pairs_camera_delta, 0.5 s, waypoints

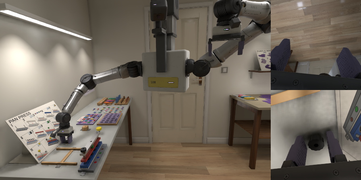R -487 362 1066, 5 98 19, -99 2 16, 42. L 364 -152 613, 5 98 19, -90 -4 44, 94. Base. Camera 1333, -5 -98 -19

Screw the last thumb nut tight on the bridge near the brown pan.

R: rotation rx=+0.0 ry=+0.5 rz=+0.1 grip=-21 | base forward=+0 left=+0 turn_left=+0.0
